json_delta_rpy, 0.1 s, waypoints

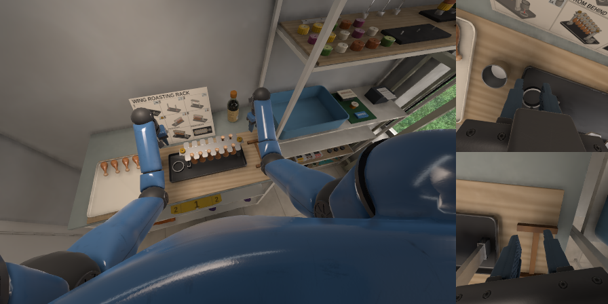R 602 -297 133, 0 0 -100, 27 -96 0, 36. L 600 208 156, 11 1 -99, 16 -99 1, 28. Base. Head -14 60. Camera 96 -16 824, 48 -12 -87, -24 -97 0

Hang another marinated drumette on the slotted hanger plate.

{"right": {"position": {"x": 0.2, "y": -0.3, "z": 0.6}, "rotation": {"roll": 0.0, "pitch": -0.1, "yaw": 0.2}}, "left": {"position": {"x": -10.7, "y": 86.3, "z": -39.4}, "rotation": {"roll": 0.0, "pitch": 3.0, "yaw": 3.6}}, "base": {"forward": 0.4, "left": 0.0, "turn_left": 0.0}, "head": {"pan": -0.3, "tilt": -0.3}}
